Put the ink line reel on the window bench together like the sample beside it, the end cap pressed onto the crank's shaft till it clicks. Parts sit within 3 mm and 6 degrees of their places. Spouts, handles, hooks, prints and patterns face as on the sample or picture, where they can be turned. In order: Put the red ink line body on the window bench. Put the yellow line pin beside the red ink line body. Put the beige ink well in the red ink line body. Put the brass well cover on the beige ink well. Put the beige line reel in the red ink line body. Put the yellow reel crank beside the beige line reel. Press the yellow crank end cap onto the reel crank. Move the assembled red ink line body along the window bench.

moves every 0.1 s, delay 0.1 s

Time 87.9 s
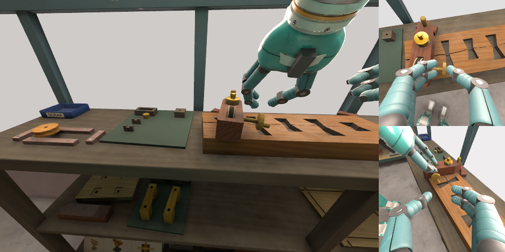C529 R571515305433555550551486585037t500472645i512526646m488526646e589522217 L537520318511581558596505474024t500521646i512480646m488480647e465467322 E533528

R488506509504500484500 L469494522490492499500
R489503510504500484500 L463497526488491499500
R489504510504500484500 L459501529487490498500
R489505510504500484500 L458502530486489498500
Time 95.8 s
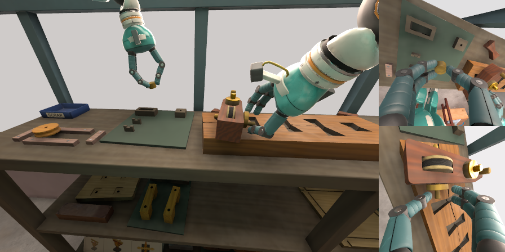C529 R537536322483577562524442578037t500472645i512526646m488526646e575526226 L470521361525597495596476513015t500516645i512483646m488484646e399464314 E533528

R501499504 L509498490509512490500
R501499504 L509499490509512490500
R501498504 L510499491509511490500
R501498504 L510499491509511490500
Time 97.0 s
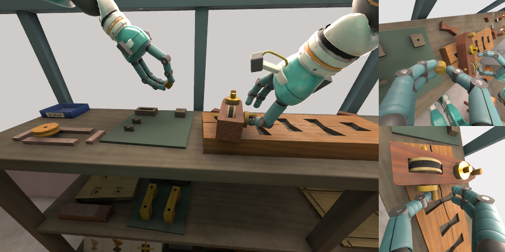C529 R538532326483577562524442578037t500472645i512526646m488526646e575523229 L484519349566575507567446449015t500516645i512483646m488484646e385458303 E533528

L510500491509512490500
R499501498 L510499491510512491500
R499501496 L509499491510512491500
R499499494 L509499491509512490500
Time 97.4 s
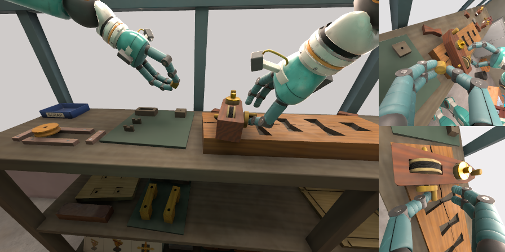C529 R538532325483577562524442578037t500472645i512526646m488526646e575523229 L488518344577563504548446431015t500516645i512483646m488484646e383461302 E533528

R498496494 L510500492509512490500
R498496497 L510500492509512490500
R499497501 L510500492509512490500
R499499502 L510500491509512490500
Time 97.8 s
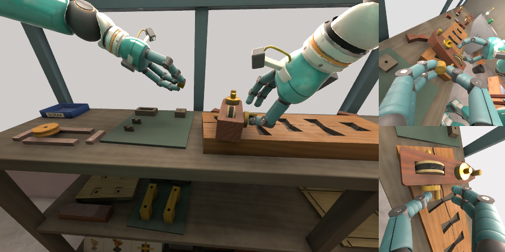C529 R537531323483577562524442578037t500472645i512526646m488526646e575523229 L493518340586550497526450417015t500516645i512483646m488484646e382469302 E533528

R498500501 L510499491510511491500
L509499492510511491500
L509499492509512490500
L510500492509512490500
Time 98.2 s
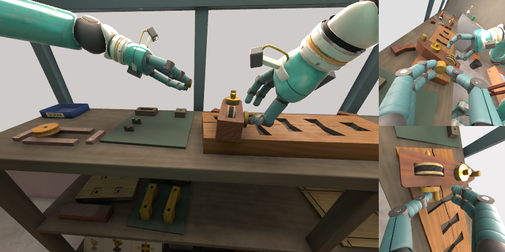C529 R537531324483577562524442578037t500472645i512526646m488526646e575523229 L497517336591538487504461408015t500516645i512483646m488484646e383481302 E533528

L510499492509512490500
L510500492509512491500
L511502492509511491500
L512508492509511491500
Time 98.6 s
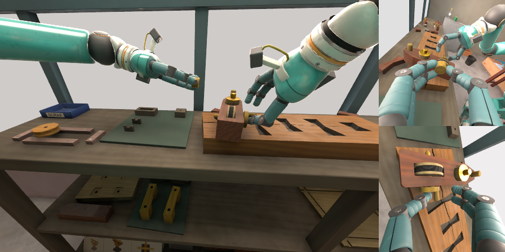C529 R537531324483577562524442578037t500472645i512526646m488526646e575523229 L501517333593529477485473405015t500516645i512483646m488484646e386491302 E533528

L511515492508510491500e518536499
L509520494505507494500e517536495
L507524496503504497500e515532493
L505524498e513527492
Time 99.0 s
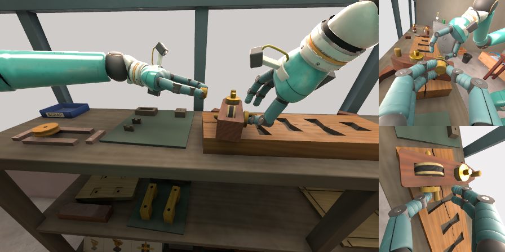C529 R537531324483577562524442578037t500472645i512526646m488526646e575523229 L506525329592521467469486406015t500516645i512483646m488484646e395508301 E533528

L504525499e511524491
L503520500e508516493
L502516499
L501509499
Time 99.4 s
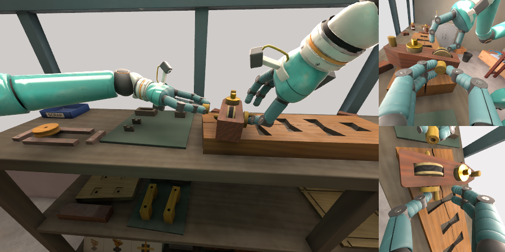C529 R537531324483577562524442578037t500472645i512526646m488526646e575523229 L508534329592521466469486406015t500516645i512483646m488484646e399516298 E533528

hold
hold
L500500501
hold
L500500500
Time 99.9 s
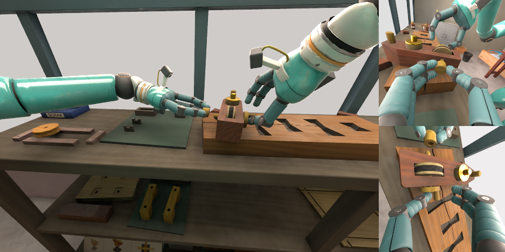C529 R537531324483577562524442578037t500472645i512526646m488526646e575523229 L508535329592521467469486406015t500516645i512483646m488484646e399517298 E533528

L502502498
L503503496
L504504496
L503503497
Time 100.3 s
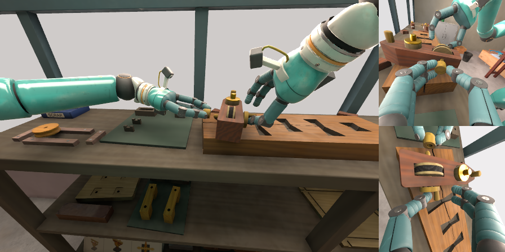C529 R537531324483577562524442578037t500472645i512526646m488526646e575523229 L509535328592521467469486406015t500516645i512483646m488484646e399517297 E533528

L502501498
hold
L500500500500501500500
hold
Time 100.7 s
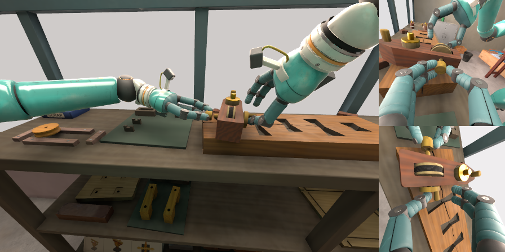C529 R537531324483577562524442578037t500472645i512526646m488526646e575523229 L509536327592521466469486406015t500516645i512483646m488484646e400518297 E533528

L500500500
hold
L500500499
L501499499501499500500
L502499499
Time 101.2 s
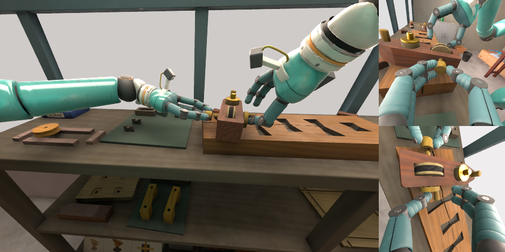C529 R537531324483577562524442578037t500472645i512526646m488526646e575523229 L509536327592521466468486406015t500516645i512483646m488484646e399518297 E533528

L502500499
L503500499
L504500499
L505500499
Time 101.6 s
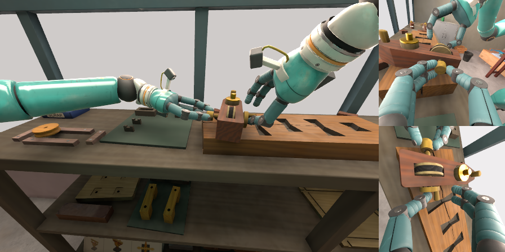C529 R537531324483577562524442578037t500472645i512526646m488526646e575523229 L510536327592521467469487406015t500516645i512483646m488484646e400518297 E533528

L506500498
L505500498
L503500499
hold
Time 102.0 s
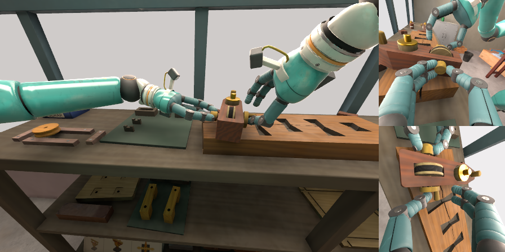C529 R537531324483577562524442578037t500472645i512526646m488526646e575523229 L513536326592521467469487406015t500516645i512483646m488484646e401518298 E533528

hold
L500500500
hold
Lt500492497i500506498m500508497
R499500501 L502500499t500485494i500511496m500513495
R497500501 L503500499t500482492i500513495m500515494
